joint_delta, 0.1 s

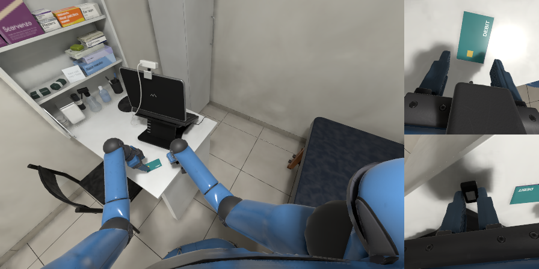R joints -26 20 79 -2 -79 5, 581 22 43, 32 13 -94, -37 93 0, 21. L joints 4 20 83 17 -96 -75, 584 189 60, 14 -28 -95, -95 -29 -5, 63. Torso joints 671. Camera 105 -17 824, 61 -14 -78, -22 -98 0

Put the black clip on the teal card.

R469540456505504486495 L504468629457448506500
